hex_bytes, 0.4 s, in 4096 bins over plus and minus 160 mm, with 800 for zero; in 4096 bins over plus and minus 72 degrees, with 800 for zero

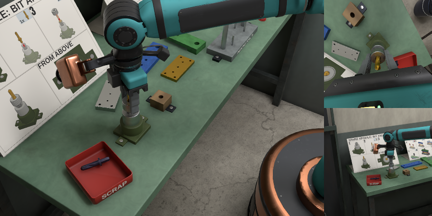R -76 675 701, 0 100 0, 48 0 -88, 37. Camera 779, 0 70 71, 100 0 0

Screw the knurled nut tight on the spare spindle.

8017FE8007FE7FCD31FF0
